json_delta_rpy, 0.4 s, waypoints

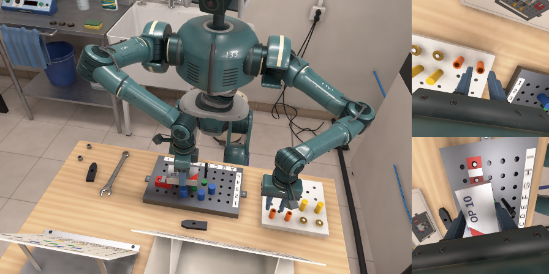R 406 -37 75, 0 -1 -100, -99 -10 0, 56. L 461 264 58, 0 0 -100, 2 -100 0, 31. Base. Camera 1059 107 874, -72 -9 -68, -16 99 5

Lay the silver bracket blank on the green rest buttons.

{"right": {"position": {"x": -12.7, "y": 33.5, "z": -6.4}, "rotation": {"roll": 0.3, "pitch": -0.4, "yaw": -5.5}, "grip": 0.42}, "left": {"position": {"x": -0.1, "y": 0.0, "z": -0.3}, "rotation": {"roll": 0.1, "pitch": 0.1, "yaw": 0.8}}, "base": {"forward": -0.4, "left": -0.2, "turn_left": 0.0}}
